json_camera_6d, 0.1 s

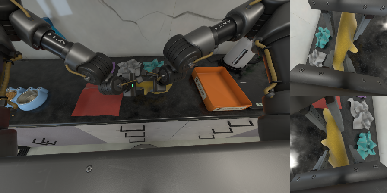R 39 -70 550, -28 7 96, -4 -100 7, 62. L -31 -70 549, 47 -14 87, 4 99 14, 28. Base. Head -3 56. Camera 518, 0 -56 -83
{"right": {"position": [0.039, -0.070, 0.550], "rotation": [-0.959, 0.022, -0.282, -0.042, -0.997, 0.065], "gripper": 0.062}, "left": {"position": [-0.031, -0.070, 0.549], "rotation": [0.881, 0.030, -0.473, 0.041, 0.989, 0.139], "gripper": 0.028}, "base": [0.000, 0.000, 0.000], "head": [-0.054, 0.979]}

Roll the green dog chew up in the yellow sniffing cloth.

{"right": {"position": [0.042, -0.072, 0.540], "rotation": [-0.959, 0.022, -0.284, -0.042, -0.997, 0.065], "gripper": 0.062}, "left": {"position": [-0.031, -0.070, 0.549], "rotation": [0.881, 0.030, -0.473, 0.041, 0.989, 0.139], "gripper": 0.023}, "base": [0.000, 0.000, 0.000], "head": [-0.054, 0.979]}
